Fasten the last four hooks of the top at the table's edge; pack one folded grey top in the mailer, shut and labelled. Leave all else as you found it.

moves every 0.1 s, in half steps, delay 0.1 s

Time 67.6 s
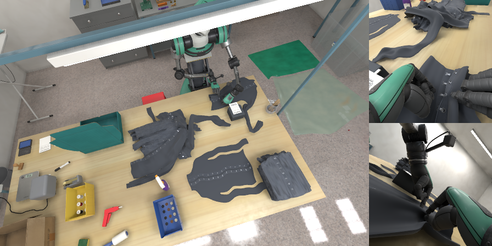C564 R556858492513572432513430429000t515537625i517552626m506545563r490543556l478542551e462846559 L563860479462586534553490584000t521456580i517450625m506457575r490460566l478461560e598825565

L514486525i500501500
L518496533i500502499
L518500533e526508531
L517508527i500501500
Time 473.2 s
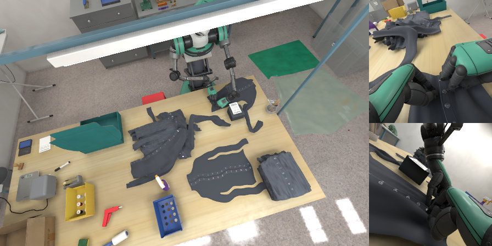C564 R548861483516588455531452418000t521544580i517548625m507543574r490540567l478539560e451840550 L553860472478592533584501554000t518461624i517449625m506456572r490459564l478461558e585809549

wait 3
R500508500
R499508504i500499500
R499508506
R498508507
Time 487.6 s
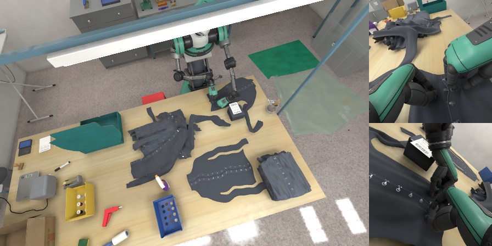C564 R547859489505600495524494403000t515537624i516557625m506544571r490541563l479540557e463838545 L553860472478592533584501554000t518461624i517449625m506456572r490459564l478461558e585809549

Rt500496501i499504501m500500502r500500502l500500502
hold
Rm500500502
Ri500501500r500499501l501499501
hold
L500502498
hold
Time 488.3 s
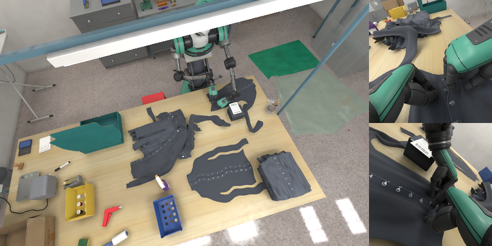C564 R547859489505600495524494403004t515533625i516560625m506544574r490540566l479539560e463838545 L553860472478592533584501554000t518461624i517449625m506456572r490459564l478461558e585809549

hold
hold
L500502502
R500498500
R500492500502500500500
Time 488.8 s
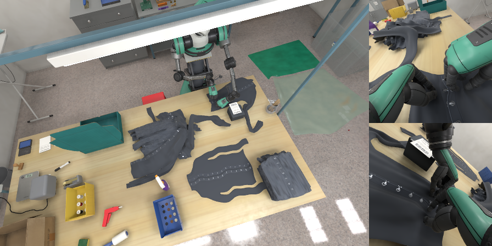C564 R547859488505600495524494403004t515533625i516561625m506544574r490540566l479539560e463838545 L553860472478592533584501554000t517461625i517449626m506456572r490459564l478461558e585809549

R499486502502500501500t500496500i499504500
R499484504504498501500t500490500i499510500e499490488
R498486507t500486500i499514500e495490487
R496492509t500485500i500515500e492494492
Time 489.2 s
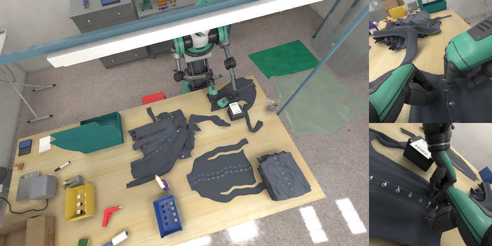C564 R547857489504600497525496403010t515529625i515564625m506544574r490540566l479539560e463837544 L553860472478592533584501554000t517461624i517449626m506456572r490459564l478461558e585809549

R496498515
R496500517
R496500517 L499504502
R496500517
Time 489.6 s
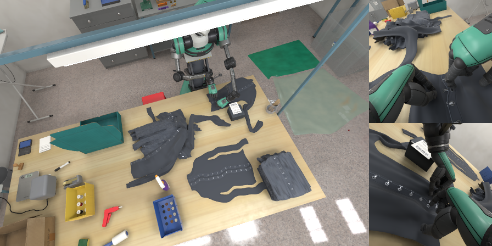C564 R546856491505600497525496403031t515515625i515579625m506544574r490540566l479539560e461837544 L553860472478592533584501554000t516461624i517449626m506456572r490459564l478461558e585809549

R496500515
R496502515
R497502513
R498502509
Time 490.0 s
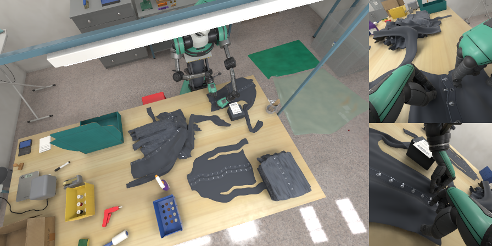C564 R545856494505600497525496403032t515515625i515579625m506544574r490540566l479539560e460838545 L553860472478592533584501554000t516460624i517449625m506456572r490459564l478461558e585810549

hold
hold
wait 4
R500508498
R500514498502500501500
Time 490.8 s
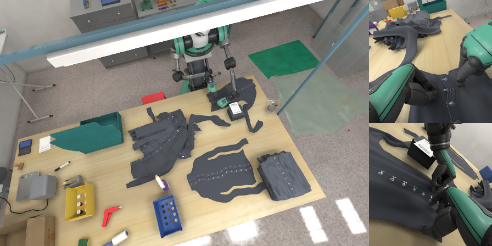C564 R545856496504600497525496403032t515515625i515579625m506544574r490540566l479539560e460838545 L553860472478592533584501554000t516460624i517449625m506456572r490459564l478461558e585810549

R500518498
R502518500 L498506500
R502518500
R500516498502500500500
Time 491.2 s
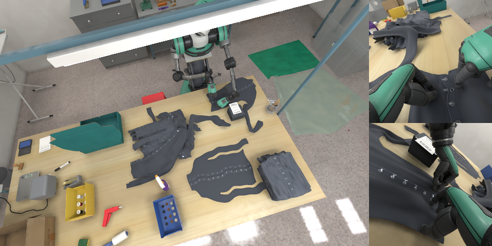C564 R545859496504600498525498403032t515515625i515579625m506544574r490540566l479539560e460839546 L553860472478592533584501554000t516460624i517449625m506456572r490459564l478461558e585809549

R500512498 L500506502
Rt501500500
hold
hold
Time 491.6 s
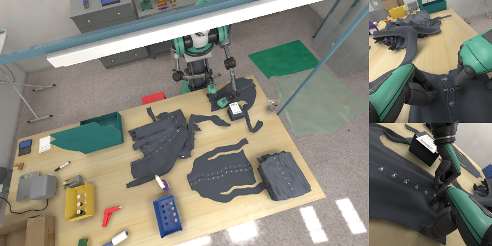C564 R545860495504600499525498403033t514514624i515579625m506544574r490540566l479539560e460839546 L553860472478592532584501554000t516460624i517449626m506456572r490459564l478461558e585809549

hold
R499508502t501498500i500503500
Ri500504500 L500508500
R497508505t502495500i500506500
R498508507i500504500 L500508502
R498508507t502491500i500506500
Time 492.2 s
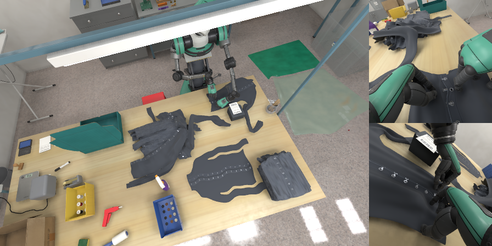C564 R545860496504600499525498403034t514514624i515582625m506544574r490540566l479539560e460839546 L553860472478592532584501554000t516460624i517449626m506456572r490459564l478461558e585809549

R498508507t501490500i500505500 L500510502
Rt500490500
Rt500491500 L500510502
hold
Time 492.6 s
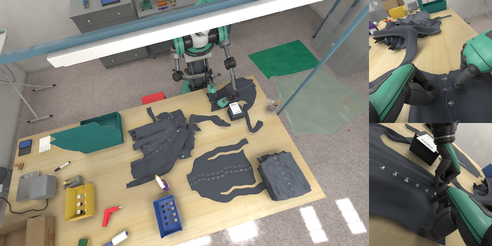C564 R544860497504600499525498403042t516509624i515588625m506544574r490540566l479539560e459839547 L553860472478592532584501554000t516460624i517449625m506456572r490459564l478461558e585809549

Rt499494500i500500499
Rt499504500i500496500 L500510502500500500500
Rt499513499i500489500m500500497r500500498l500501498
Rt500520499i501483500r500500497l500500497
Rt500516499i501488499m500500497r500500497l501500497
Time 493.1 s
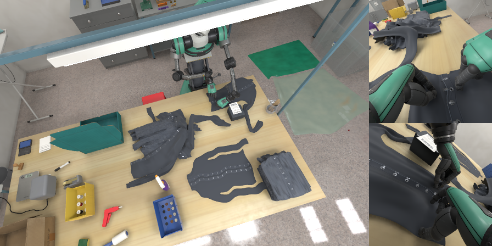C564 R544861497504600500525499403041t516508624i515584625m506544574r490540566l479539559e459839547 L553860472478592532584501554000t517459624i517449625m506456572r490459564l478461558e585810549

Rt500512499i501491499m500500497r500500497l501500497
Rt500510499i500492499m500500497r500500497
Ri500492499m500500497r500500497l500500498
Rt500508499i500492499m500500497r500500497l500500498
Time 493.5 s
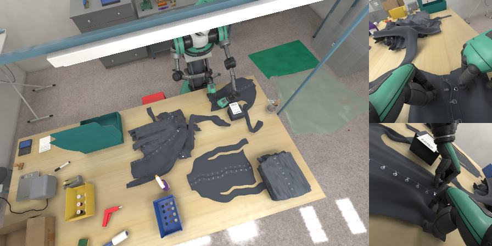C564 R544861497504600499525498403019t515525623i516573625m506544569r490540562l479539556e459839547 L553860472478592532584501554000t517459624i517449625m506456572r490459564l478461558e585810549

Rt500506499i501492499m500500497l500500498
Rt500506499i501491499m500500497r500501497l500501498
Rm500500497l500501498
Rt500504500i501492499
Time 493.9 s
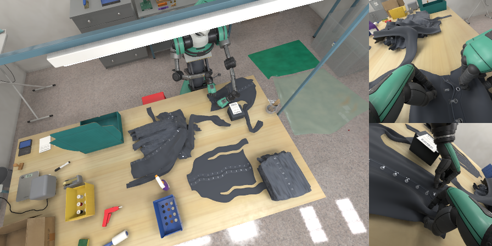C564 R544861497504600499525498403009t516532622i516568625m506544566r491540559l479539553e459839547 L553860472478592532584501554000t517460624i517449626m506456572r490459564l478461558e585810549

Rt500504499i501492498m500501498r499501499l500501499
Rt500502500i500494499m500501500
R499506506t500490502i500504500m500500504r500500503l500500502
R498506509t499477503i499516501m500499509r500499504l500499503
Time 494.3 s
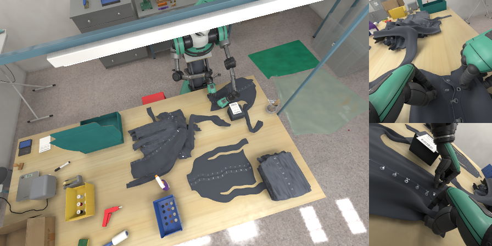C564 R544861497504600499525498403006t516535622i516567625m506545563r490541557l479541552e459839547 L553860472478592532584501554000t517460624i517449626m506456572r490459564l478461558e585810549

R496506509t500472502i500520501m500500508r500499508l501498507
R496508507t500474501i500517500m500500506
R498508509t500478499i500512499m500500504
R498510509t499482498i500507499r500500502
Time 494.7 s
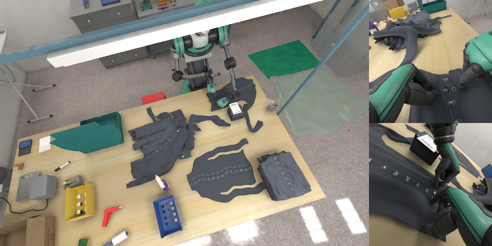C564 R544860498504600499525498403036t516514625i515586626m506544572r490540564l479539558e459840548 L553860472478592532584501554000t517460624i517449626m506456572r490459564l478461558e585810549

R498510509i500499500l500500501
R498508509t499494500i500498501
R496508509t500503501i500497501m500500499r500500499
R496508509t500505501m500500498l500501499
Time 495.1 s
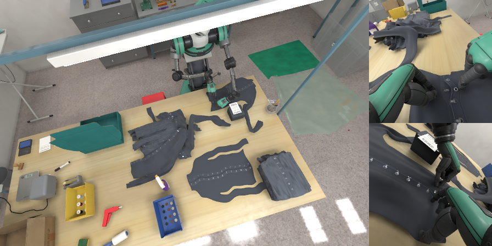C564 R544861499504600499525498403051t515501623i515590625m506544575r490540566l479539559e458840548 L553860472478592532584501554000t517460624i517449626m506456572r490459564l478461558e585810549

R496508509i500498500
hold
hold
R500508498
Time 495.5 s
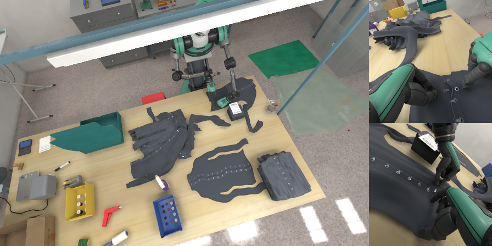C564 R543860501504600499525498403045t515507624i515589626m506544573r490540565l479540559e458840549 L553860472478592532584501554000t517460624i517449626m506456572r490459564l478461558e585810549

R501508496
Rt499500500r500501499
R501508496i500499500
hold
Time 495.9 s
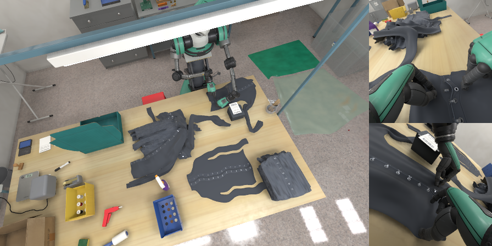C564 R544860500504600500525499403046t515505624i515588626m506544573r490540565l479540558e458840548 L553860472478592532584501554000t517460624i517449626m506456572r490459564l478461558e585810549

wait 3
R500510498t500502500
R501510496t500500501i500501500r500499501
R501510494t500498501i500503500m500500501l500499501
R500510492t500498500i500504500r500500502
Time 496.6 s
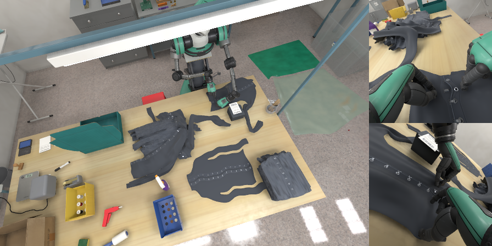C564 R544861500504600500525498403047t515504624i515588626m506544573r490541564l479540558e458840548 L553860472478592532584501554000t517460624i517449626m506456572r490459564l478461558e585810549

R500510492i500504500r500500501
R502510491m500500501
R502510491t500501500i500503499
R502508489
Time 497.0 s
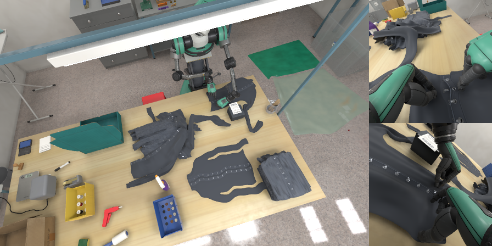C564 R544861499504600500525499403052t515500624i515590626m506544574r490540566l478539559e459840548 L553860472478592532584501554000t517460624i517449626m506456572r490459564l478461558e585810549

R502508489t500503501
R502508489i500503500
R502508491t500505501
R500508492
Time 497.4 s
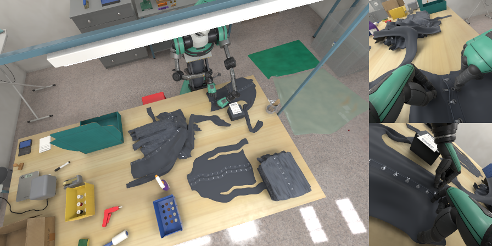C564 R545861497504600500525499403055t515498624i515592625m506544574r490540566l478539559e460840547 L553860472478592532584501554000t517460624i517449626m506456572r490459564l478461558e585810549

Rt500507501
Rt500504501i500499500m500500499
Ri500498500r500500499l501501499
hold
Rt500503500m500500499
Rr500500499
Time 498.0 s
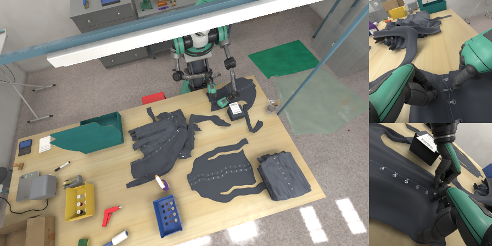C564 R545861496504600500525499403054t515498624i515591625m506544573r490540565l479540558e460839547 L553860472478592532584501554000t517460624i517449626m506456572r490459564l478461558e585810549

hold
R500504498t500504500i500499500
R500498498
R500490498i500498500
R500484498t500504500
R500484498t500501500i500502500m500500502r500500502l500499501
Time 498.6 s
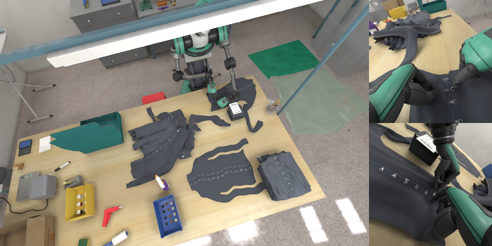C564 R545859496504600500525499403050t515501624i515590625m506544573r490540564l479540558e460839547 L553860472478592532584501554000t517460624i517449626m506456572r490459564l478461558e585810549

R500490500
Ri500502500m500500501
hold
hold
L500500500
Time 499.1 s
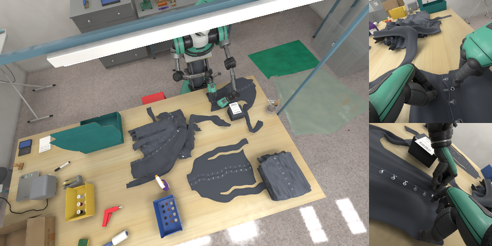C564 R544857496504600499525498403051t515502624i515592625m506544574r490540566l479539559e460839546 L553860472478592532584501554000t517460624i517449626m506456572r490459564l478461558e585810549

hold
hold
hold
L500502500
R500498500t500506500i500496500 Lt499495499i501506498
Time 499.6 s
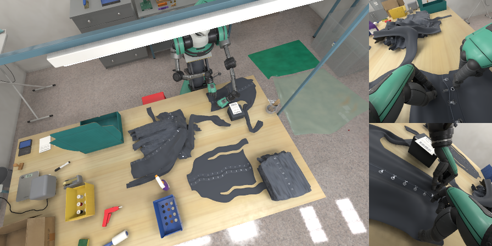C564 R545858496504600499525498403051t515502624i515592625m506544574r490540566l479539559e460839546 L553860472478592532584501554000t516460624i517449626m506456572r490459564l478461558e585810549

R501498498t500512500i500490500 Lt500489496i502512495m500500499r500500499l501500499
R501496496t500514500i500488500 L500504500t501482493i504520492m500500497r500500497l501500497
R501494494502500501500t500513500i500488500 Lt501479491i504521490
R501494494t500510500i500488500 Li504522490m500500497r500500497
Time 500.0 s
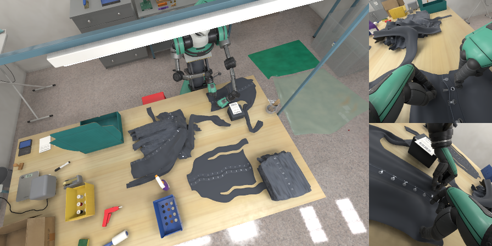C564 R545857496504600499525498403036t515512624i515583625m506544574r490540566l479539559e461839546 L553860472478592532584501554000t517459624i517450625m506456571r490459563l479461557e585810549

R502496493t500509500i500488500e502492489 L500504502t501478491m500500497r500500497l500500498
R502498493502500500500t500508500i500495500e496488484 L500506502m500500497l500499498
R502498491t500501500i500495500e495486481 Li504522489m500500497r500500497l500499498
R500500492502500501500t500502500e498488482 Lm500500497l500499498
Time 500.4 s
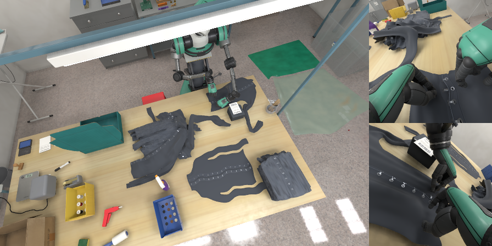C564 R545856495503600501525500403018t515524624i515570625m506544574r490540566l479539559e461837544 L553860472478592532584501554000t517459624i517450625m506456567r490460559l479460554e585810549

R500500492502500501500t500499500e502492489 Lm500500497r499499498l500499498
R502500491504500501500t501507499i501492498m500500499r500500498l500501499e502494493 L500508502m500499498
R502500493t500502500i500499500m499500500r499500500l500501500 Lm500499498l500499499
R502502491t500504499i500495499m499500500r500500499 Lr500499499
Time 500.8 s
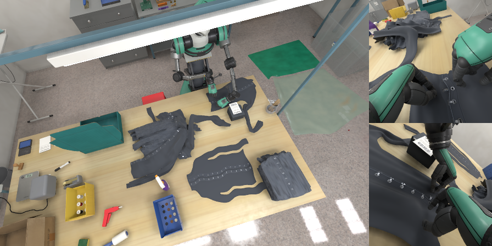C564 R545856493503600502525501403016t515525624i515567625m506544574r490540566l479539559e461835541 L553860472478592532584501554000t517459624i517450625m506456564r490459557l478459552e585810549

R502502491502500501500t499498501i499504501m500500501r500500501l500500501 L498510500
R502502491 Lr500499499
R502500491t500498501i500503501 L499510502r500499499
R502502491502500500500i500501500
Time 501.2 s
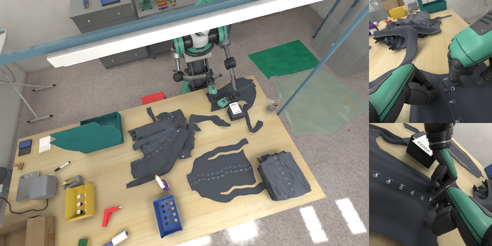C564 R546856492502600504525503403013t515527624i515566625m506544574r490540566l479539560e462835541 L553860472478592532584501554000t517459624i517450625m506455562r490458556l478458551e585809549

R502502489 L500512502
R500502492502500501500
hold
hold
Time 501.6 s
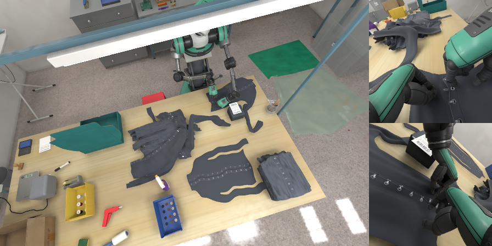C564 R546857490502600505525505403014t515526625i515567625m506544574r490540566l479539560e463834540 L553860472478592532584501554000t517459624i517450625m506455562r490457556l478458551e585809549

hold
L499512502
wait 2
R501508498
R500514498
R500520500
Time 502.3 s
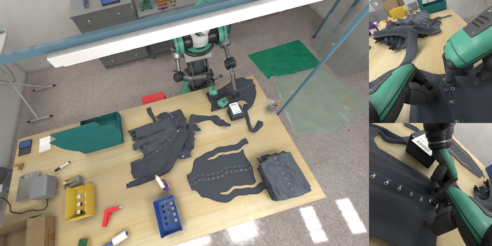C564 R546857490502600505525505403014t515526625i515567625m506544574r490540566l479539560e463834540 L553860472478592532584501554000t517459624i517450625m506455562r490457556l478458551e585810549

R500520498
R500520498
R500518498
R500516500502500500500t500501500
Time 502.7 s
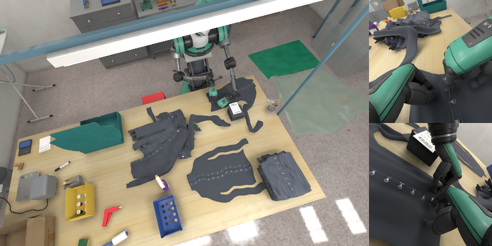C564 R546860490502600505525505403014t515526625i515566625m506544574r490540566l479539560e462835541 L553860472478592532584501554000t517459624i517450625m506455562r490457556l478458551e585810549

L500512502500500502500
hold
Ri499502501
Ri499503501
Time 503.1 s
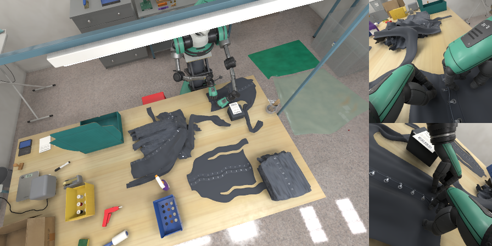C564 R546860490503600505525504403014t515526625i515565625m506544574r490540566l479539560e462835541 L553860472477592532584502554000t516459624i517450625m506455562r490457556l478458551e585810549

Rt500502499
R498514500
Rt500506500i500497501
R499514502t500504500
R497514505t500504500i500496500
R496516507t500505500i501493500
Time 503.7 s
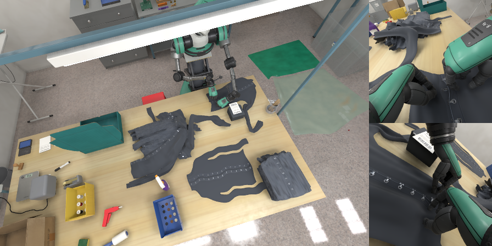C564 R546860490503600505525504403010t515529624i515564626m506544574r490540566l479539560e462835541 L554860472477592532584502554000t516459624i517450625m506455562r490457556l478458551e585810549

R496516509i500497499
R496514509t500504500
R498516509t500505500
R498514507t500505500
